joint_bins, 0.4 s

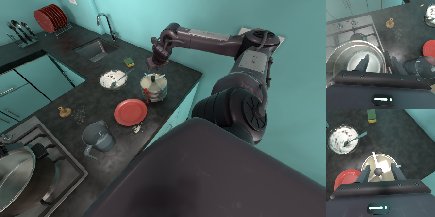R joints 121 91 -124 105 -59 -23 -57, 512 -517 1092, 51 -25 -82, -44 -90 0, 60. L joints 117 48 -122 107 -45 -7 -54, 598 167 1125, 53 -22 -82, -38 -93 0, 64. Torso joints 848. Base. Head -53 55. Camera 100 -55 1549, 34 -47 -82, -80 -60 0

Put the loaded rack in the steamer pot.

128 127 128 129 127 127 129 140 128 129 128 127 129 129 127 149 128 128 129 127 128 128
